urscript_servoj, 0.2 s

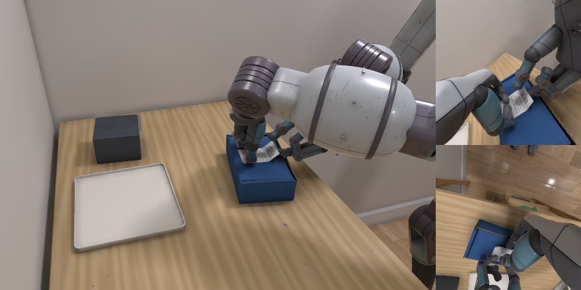R joints 24 19 -32 118 1 -87 -120, 632 -126 886, 91 -24 -32, -24 32 -92, 6, tips 21 41 153, 23 80 156, 9 54 93. L joints 62 8 -52 67 74 -76 -62, 700 -144 853, 0 -2 -100, 20 98 -2, 0, tips 25 -45 133, 27 -70 135, 8 -54 93. Torso joints 541. Base. Camera 1017 542 1321, -29 -81 -50, -94 33 1
servoj([0.4227, 0.3339, -0.5609, 2.0576, 0.0261, -1.5234, -2.0892]) # right
rq_move(243) # right
set_thumb([0.021, 0.041, 0.153]) # right
set_index([0.023, 0.080, 0.156]) # right
set_middle([0.009, 0.054, 0.093]) # right
servoj([1.0821, 0.1351, -0.9155, 1.1609, 1.2916, -1.3316, -1.0856]) # left
rq_move(255) # left
set_thumb([0.025, -0.045, 0.133]) # left
set_index([0.027, -0.070, 0.135]) # left
set_middle([0.008, -0.054, 0.093]) # left
set_torso([0.541])
set_base([0.000, 0.000, 0.0000])

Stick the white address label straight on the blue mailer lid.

servoj([0.3907, 0.3384, -0.5806, 2.1077, -0.0009, -1.5439, -2.0660]) # right
rq_move(227) # right
set_index([0.021, 0.093, 0.157]) # right
servoj([1.0758, 0.1423, -0.9182, 1.1766, 1.2840, -1.3288, -1.0795]) # left
set_thumb([0.025, -0.044, 0.134]) # left
set_index([0.026, -0.074, 0.138]) # left
set_torso([0.540])
set_base([0.000, 0.000, -0.0002])
